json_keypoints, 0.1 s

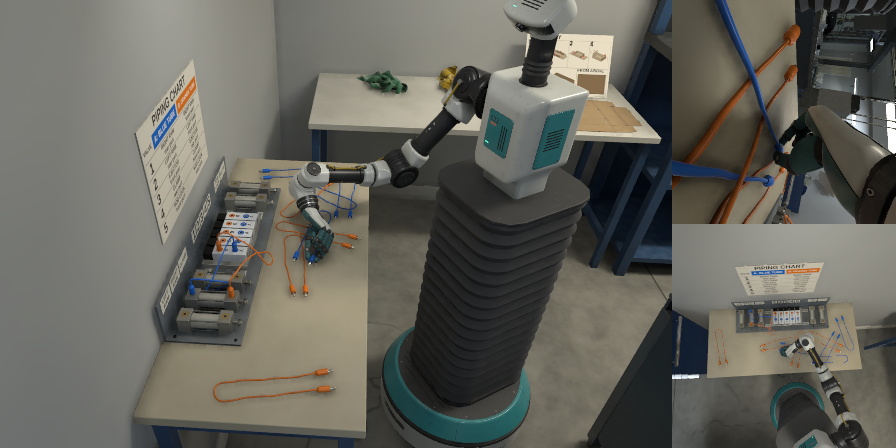R 527 -160 873, 62 51 -60, -63 77 0, 3, tips 15 33 124, 16 58 125, 6 44 74, -10 40 66, -21 39 59. Base. Camera 985 859 1864, -36 -70 -61, -89 45 2
{"arm": {"points": [453.3, -221.3, 945.0, 534.6, -169.2, 872.9, 520.2, -151.6, 872.9], "thumb": [15.0, 33.5, 124.4], "index": [15.7, 58.5, 125.4], "middle": [5.8, 43.8, 74.2], "ring": [-9.7, 39.9, 65.6], "little": [-21.2, 38.9, 59.3]}, "base": [0.0, 0.0, 0.000]}

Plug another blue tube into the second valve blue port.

{"arm": {"points": [453.3, -221.3, 945.0, 533.9, -168.3, 872.8, 521.0, -152.6, 872.9], "thumb": [18.0, 58.6, 113.9], "index": [20.7, 34.9, 114.5], "middle": [5.8, 43.7, 71.5], "ring": [-9.7, 40.3, 63.0], "little": [-21.1, 39.8, 57.1]}, "base": [-0.1, 0.1, 0.000]}
